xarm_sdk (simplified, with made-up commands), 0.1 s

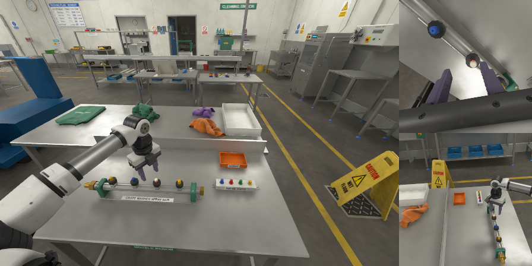R 662 236 161, 0 0 -100, 83 -56 0, 50. Base. Camera 259 6 633, 83 5 -55, 6 -100 0
arm.set_servo_cartesian([661.5, 235.7, 160.8, -179.8, 0.1, 55.7])
arm.set_gripper_position(387)
base.move(0.0, 0.0, 0.0)

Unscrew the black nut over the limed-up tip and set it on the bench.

arm.set_servo_cartesian([665.1, 226.9, 154.8, -179.8, 0.1, 45.7])
base.move(-0.2, 0.1, 0.0)
